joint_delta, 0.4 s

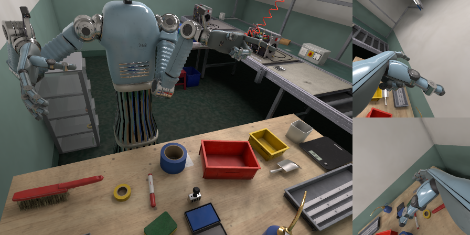R joints 4 55 33 134 73 -70 98, 450 -269 1312, 32 92 -25, 88 -38 -27, 108, tips 16 26 127, 26 178 116, 6 191 117, -18 195 100, -41 173 82. L joints 44 -14 21 142 -41 -83 70, 501 310 1379, 97 -20 -16, -21 -98 1, 82, tips 68 -22 116, 27 -183 112, 6 -58 79, -9 -58 64, -21 -58 56. Torso joints 535. Camera 1003 -168 1596, -70 33 -63, 36 93 8

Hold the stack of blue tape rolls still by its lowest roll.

R510488436483467528455500t500501500i500499500m500505498r500507494l498503494 L462601437496580490499501t500502500i500500500m500497492r500500499l501500501
